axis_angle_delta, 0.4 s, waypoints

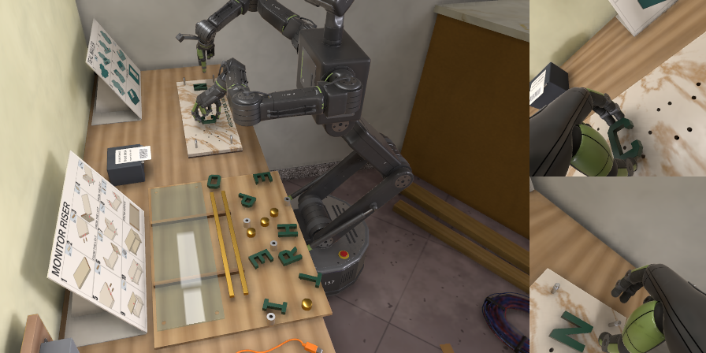R 438 -402 109, -1 0 -100, 0 -100 0, 50, tips 15 14 124, 24 79 125, 6 79 125, -10 40 66, -22 39 59. L 458 -85 54, 0 0 -100, -100 -2 0, 52, tips 15 -12 124, 24 -79 125, 6 -80 125, -10 -43 56, -22 -42 51. Base. Camera 562 1364 984, -17 -74 -65, -98 21 1

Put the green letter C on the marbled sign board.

right position: 0.0 0.0 0.0; gripper: 4.9; thumb: 0.0 0.0 0.0; index: 0.0 0.0 0.0; middle: 0.0 0.0 0.0; ring: 0.0 0.0 -0.1; little: 0.0 0.0 0.0
left position: 0.0 0.0 -0.3; rotation: -0.93 0.37 -0.02 0.5; gripper: 3.7; thumb: 0.3 -3.0 -0.7; index: -0.2 1.6 -0.2; middle: -0.1 1.4 -0.3; ring: 0.0 0.0 0.0; little: 0.1 0.0 0.0
